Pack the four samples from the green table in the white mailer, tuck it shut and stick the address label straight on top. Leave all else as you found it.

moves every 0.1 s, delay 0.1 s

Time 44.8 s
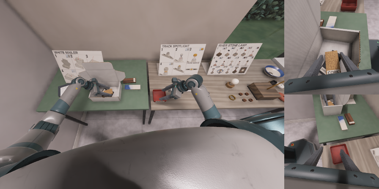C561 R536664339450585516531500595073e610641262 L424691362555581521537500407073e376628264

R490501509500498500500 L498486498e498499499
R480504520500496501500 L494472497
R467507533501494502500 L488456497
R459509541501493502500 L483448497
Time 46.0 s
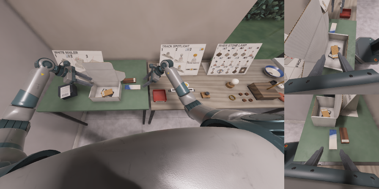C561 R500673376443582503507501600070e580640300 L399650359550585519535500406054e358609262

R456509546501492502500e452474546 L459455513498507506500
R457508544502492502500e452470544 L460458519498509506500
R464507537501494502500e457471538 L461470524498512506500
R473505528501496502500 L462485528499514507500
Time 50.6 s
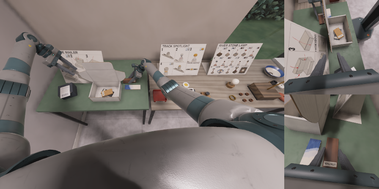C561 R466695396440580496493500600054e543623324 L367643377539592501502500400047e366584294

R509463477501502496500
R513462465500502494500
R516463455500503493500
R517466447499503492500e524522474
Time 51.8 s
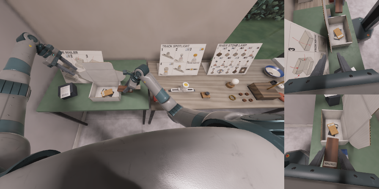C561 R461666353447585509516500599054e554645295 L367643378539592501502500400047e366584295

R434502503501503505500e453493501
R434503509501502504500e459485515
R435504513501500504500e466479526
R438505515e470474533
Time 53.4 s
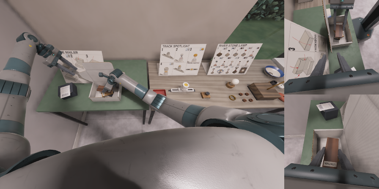C561 R417678359441580511518500598054e528634306 L367643378539592501502500400047e366584295

R502528499501500501519
R502516499
R502507499500500500500
hold
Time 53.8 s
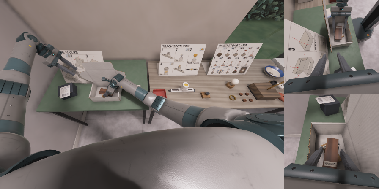C561 R417688359440579511518500598073e528635304 L367643378539592501502500400047e366584295

hold
hold
R504487499
R509474498500501500500e505501501
R519461496500502501500e515505499
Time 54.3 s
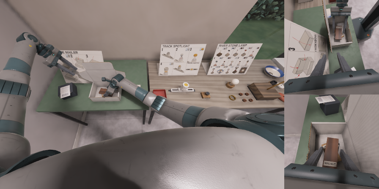C561 R417687359440579511518500598073e528635304 L367643378539592501502500400047e366584295

R530457493500504502500
R541461490501507503500
R550470488501508503500
R557481490501508503500
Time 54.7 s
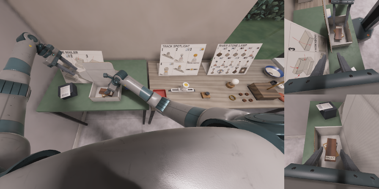C561 R426674358439578514523500597073e537639302 L368643378539592501502500400047e366584295

R560489494501507504503
R561496503e551510488
R560501512500499502500e549502497
R556505522500494500500
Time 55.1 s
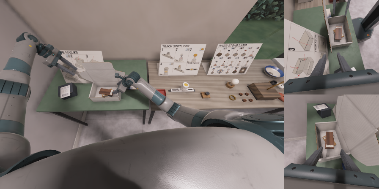C561 R446669356438575521532499595076e555645296 L367643378539592501502500400047e366584295

R553508528499490499500
R552510532499487498500
R552512532499486497500
R551513530499485495500
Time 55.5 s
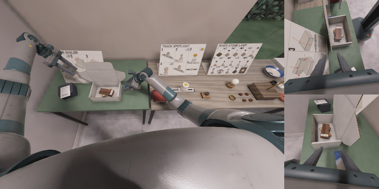C561 R465671365437576514522500598076e571641302 L367643378539592501502500400047e366584295

R548513527499484494500e519477528
R541511522500486494500
R531508516500489496500
R519505509500494497500
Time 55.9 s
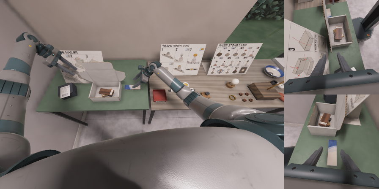C561 R481676375440580502503500600076e579633311 L367643378539592501503500400047e365584295

hold
R503500500
hold
hold
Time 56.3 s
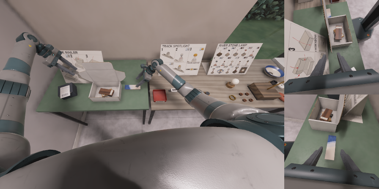C561 R486678378442581499498500600076e581630314 L367643378539592501502500400047e365584295

R494510499
R487522498
R480532497500499500500
R479534498
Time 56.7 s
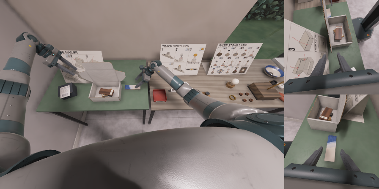C561 R483682377442581499498500600076e578631313 L367643378539592501502500400047e365584295

R480533498
R483528498
R490518498501500500500
hold
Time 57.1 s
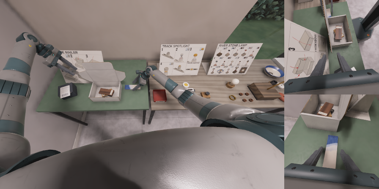C561 R476694377442581498497500600076e571633313 L367643378539592501502500400047e366584295

R500501499
R501499499500500500460
R501499499500500500460
R501499499500500500460
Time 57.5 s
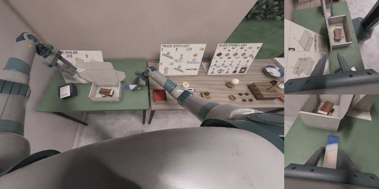C561 R475695377442582498497500600055e569634313 L367643378539592501502500400047e365584295

R501499499500500500490
R501499499500500500490
R501499499500500500490
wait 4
R501486497
R502472494500501500500e506499500
R504456486500503501500e516500495
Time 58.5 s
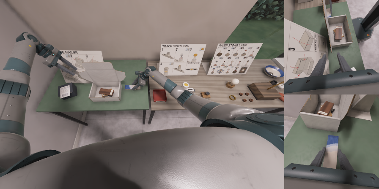C561 R475693376442582498497500600050e570634312 L367643378539592501502500400047e366584294

R506449476500505502500e521503489
R503449469500507502500
R495452466500508503500
R478461468500509502500
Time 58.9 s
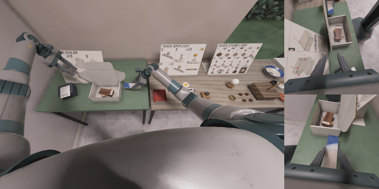C561 R476676368441581503504499600050e577635309 L367643378539592501502500400047e365584295

R462469474499509501500
R447479481499509500500e454507501
R441487488499508499500e444505503
R438494493500508499500
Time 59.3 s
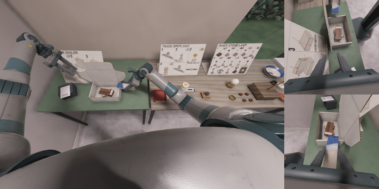C561 R463667360441581509515500599050e571638307 L367643378539592501502500400047e366584295

R437498496500507499500
R437501498501507500500
R438503499501507500500
R439505500501507500500e441492497
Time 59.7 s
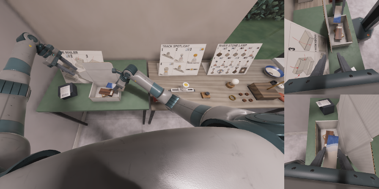C561 R440667359444582514524500597050e550638308 L367643378539592501502500400047e366584295

R442505502500506500500
R451506501500505500500e456486503
R464505501501504500500e471485509
R480502501e486489509
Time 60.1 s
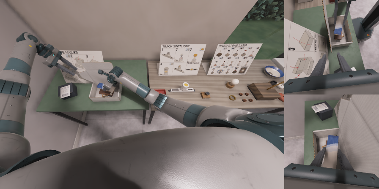C561 R420669359446582517531500595050e531634307 L368644378539592501503500400047e366584295

hold
R500498500500500501500
hold
hold
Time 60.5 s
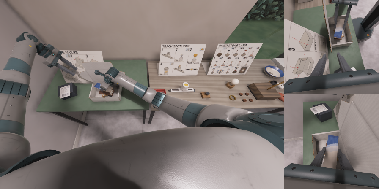C561 R416670360446582519532500595050e528632309 L368643378539592501502500400047e366584295

R501508499e502498504
R501518499e506497507
R502529500e505499504
R502532499
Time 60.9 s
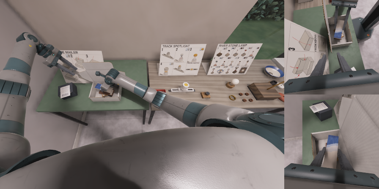C561 R417674360446582519532500595050e529631310 L368643378539592501503500400047e366584295

R502529499
R502522499500500501519
R501512499
hold
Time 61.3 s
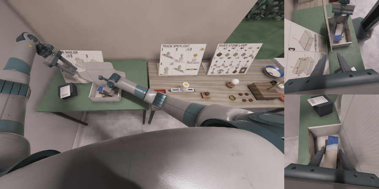C561 R417684360445582518532500595069e530632309 L367643378539592501502500400047e366584295

hold
hold
R501499499
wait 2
R505486498
R510471498500500499500
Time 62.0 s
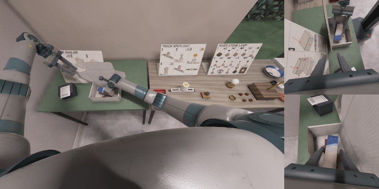C561 R417685360445581518532500595069e530633308 L367643378539592501502500400047e366584295

R519456499500499499500
R526448501500498499500
R532445502499496498500
R536444503499496498492
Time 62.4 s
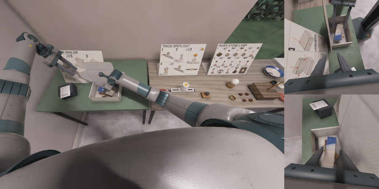C561 R422672360445582518531500595069e535632312 L368643378539592501502500400047e366584295

R540446504499495497500e523484523
R542448505499495497493
R544449507499494497500
R545451508499494496493
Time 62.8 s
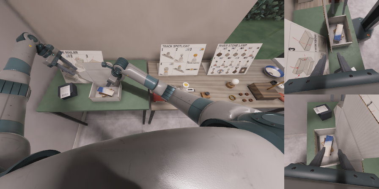C561 R435653361447583515526499596054e544627320 L367643378539592501502500400047e366584295

R546453511498494495500
R546456515498494495500
R544467520498493494500e519473524
R541481524499492493500
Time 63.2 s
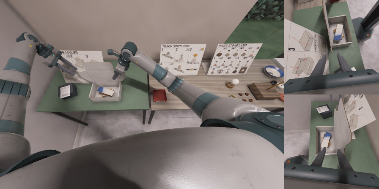C561 R450637365450586510520499598047e553618329 L367643378539592501502500400047e366584295

R537504527499489492500
R533521528499488493497
R527529524499488494500
R519527518500491496500
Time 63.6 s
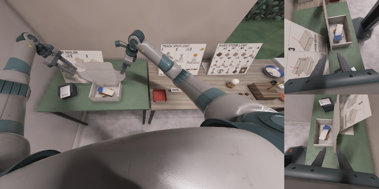C561 R463636375457590503507500600044e560611335 L367643378539592501502500400047e366584295

R511516510500495497500
hold
hold
hold
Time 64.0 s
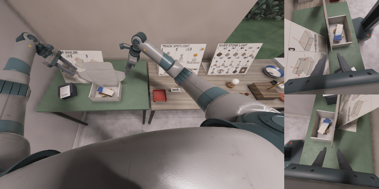C561 R468643380461592499499500600044e561610336 L367643377539592501502500400047e365584294

hold
R497511499501500500496 L507509499500500500494
R492522499501500500490 L512521499500500500488
R487532499e486513491 L516531498
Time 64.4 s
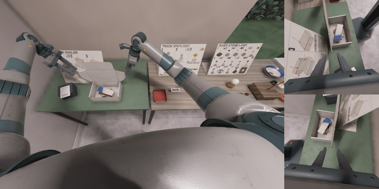C561 R468644380461592500499500600041e561610336 L367644378539592501503500400047e366585294

R486534500500500501496 L516534498500499500495
R487533499 L516532498
R490528499 L514528498
R494517499 L510517499
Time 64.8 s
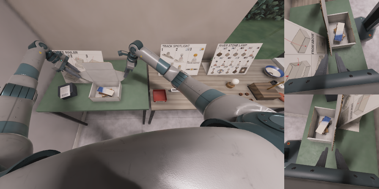C561 R463656380461592499499500600030e557614332 L373656377539592501503500400030e368591293

hold
hold
R501499499500500500470 L501498498500500501470
hold
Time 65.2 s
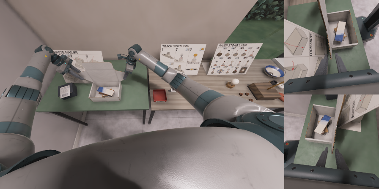C561 R461661380461592500499500600030e556616331 L375660378539592501503500400030e369593293

hold
L501498499500500500500
hold
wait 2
R501498496501506500500 L502498496500494500500
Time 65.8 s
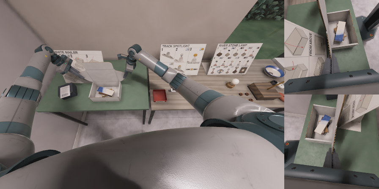C561 R461661380461592499499500600002e556616331 L375660377539592501503500400002e369593293

R500498492501512500500 L502498492500487500500
R500498489501518500500 L503498489500482500500e488516474
R499498488500520500500 L504498487500479500500e489519472
R498499487500521500500 L505499487500479500500e490517472
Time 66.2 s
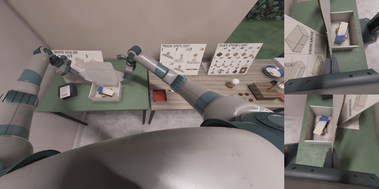C561 R461660378461592505511499599002e557618329 L375660376538592506516500401002e366596287

R497499488500522500500 L505499488499478500500
R496499488500522500500 L506499488499478500500
R496498489500522500500e486514486 L507498488499478500500
R495498489500522500500e484513487 L508498488500478500500
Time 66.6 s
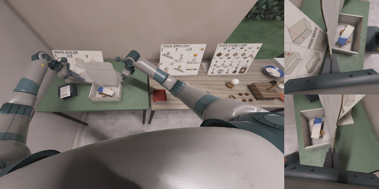C561 R460661374464592515537499593002e556624325 L376661372535592516541500409002e361602276

R494498489500522500500e486508492 L508498489500478500500
R493499490500522500500e489501499 L509498490500479500500
R493499490500522500500e490496503 L510499491500479500500
R493499491500522500500e488493505 L510499491500479500500
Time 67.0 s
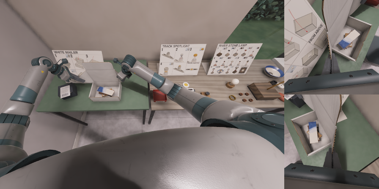C561 R458661371469592524561499579002e552627321 L378660369530592526565501424002e358606266

R492498491500521500500e486492506 L511498491500478499500
R492498492500521500500e484492507 L511498492500479499500
R491499492500521500500e482491507 L511499492500479499500
R491499492501522500500e481491506 L512499493501479499500
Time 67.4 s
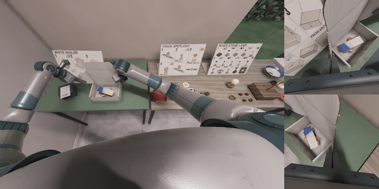C561 R455661368476592532580500560002e548625322 L381661366522592533583500444002e358609259

R490500492502522500500e479490505 L512500493502479499500
R490500493503521501500e479491505 L513500493503479499500
R490501493504521501500e478491504 L512501493505479499500
R491502493506520501500e479492503 L512502493506480499500
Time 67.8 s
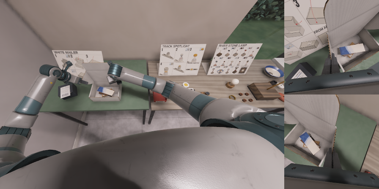C561 R451661365486591539593499536002e542623324 L385661364512591539595501468002e359613255

R491504492509519502500e480491503 L512504493509481498500
R491505492511518502500e481484509 L512505492511482498500
R492506491513517503500e481477514 L511507492513483497500
R494508491515513503500e482470519 L509509492516488498500
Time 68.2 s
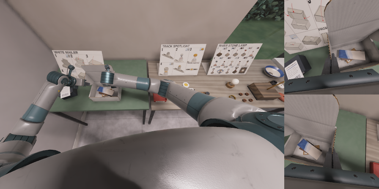C561 R448663363495586550599499512002e535619326 L389662362502586550600501493002e363620248

R496511491518508502500e481465521 L507511492518492498500
R499513491520504501500e477462520 L504513491520496499500
R500513491520501501500e471462515 L503513491520499500500
R502513493518500500500e469468508 L502513492519501501500
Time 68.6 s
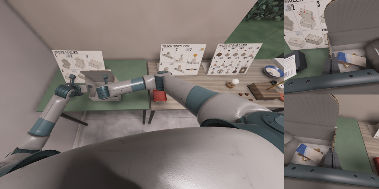C561 R445667360500573568600501499002e528608332 L391666359497573568600498506002e368629233

R502511495515500500500e470476502 L502510493516501501500e527521465
R502507497510500500500e479487499 L502507495e524518478
Le515511490
hold
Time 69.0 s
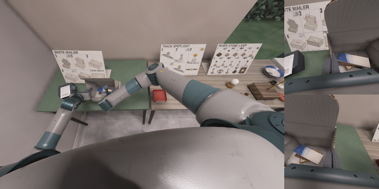C561 R446671359499558581600502500002e519599335 L391670357496558581600498506002e377636219

L502499499500501500500
hold
hold
R501499499500500500518
hold
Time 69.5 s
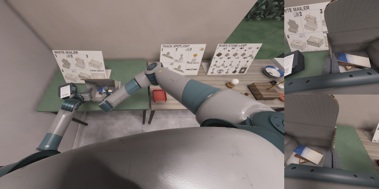C561 R446671359499557582600502500002e518598334 L391671357496557582600498506002e378637218

hold
hold
R501498497499500500500
R501496485494500500500e495488504
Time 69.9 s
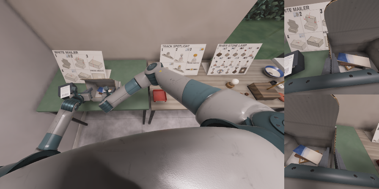C561 R446671359499557582600502500020e518599334 L391671357497558582600498506002e378636218

R501491470488500500500e491473510
R502479458485498500500e490461515
R503468452484495499500e491452517
R504455455487489498500e499449519
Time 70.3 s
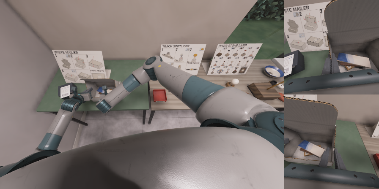C561 R446667348498568574600502501020e516591337 L391671357497558582600498505002e378636218

R503447460489484498500e505449519
R501443467490478498500
R497442473490473497494
R493443485490470496500
